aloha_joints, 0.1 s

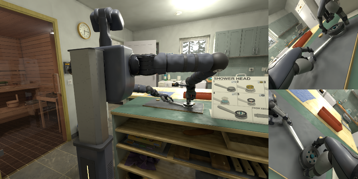R joints 96 79 -119 101 -121 37 -135, 528 -449 49, 0 -1 -100, 100 -8 0, 82, tips 15 -2 124, 24 95 126, 6 95 126, -10 40 66, -22 39 60. L joints 63 -10 -88 57 31 -28 39, 578 -269 19, 23 -29 -93, -59 72 -36, 0, tips 33 -78 95, 29 -110 122, 5 -40 64, -10 -38 59, -22 -37 55. Torso joints 764. Base. Camera -569 -385 345, 92 34 -16, 34 -94 -3
[1.095, -0.173, -1.533, 0.994, 0.540, -0.490, 0.684, 0.00, 0.033, -0.078, 0.095, 0.029, -0.110, 0.122, 0.005, -0.040, 0.064, -0.010, -0.038, 0.059, -0.022, -0.037, 0.055, 1.680, 1.374, -2.074, 1.762, -2.108, 0.651, -2.357, 0.85, 0.015, -0.002, 0.124, 0.024, 0.095, 0.126, 0.006, 0.095, 0.126, -0.010, 0.040, 0.066, -0.022, 0.039, 0.060, 0.764, 0.000, 0.000, 0.000]

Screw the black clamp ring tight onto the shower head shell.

[1.100, -0.180, -1.544, 0.979, 0.566, -0.497, 0.670, 0.00, 0.033, -0.078, 0.095, 0.028, -0.100, 0.124, 0.005, -0.040, 0.064, -0.010, -0.038, 0.059, -0.021, -0.037, 0.055, 1.681, 1.377, -2.074, 1.749, -2.069, 0.632, -2.416, 0.86, 0.015, -0.002, 0.124, 0.024, 0.095, 0.126, 0.006, 0.095, 0.126, -0.010, 0.041, 0.066, -0.021, 0.039, 0.059, 0.764, 0.000, 0.000, 0.000]
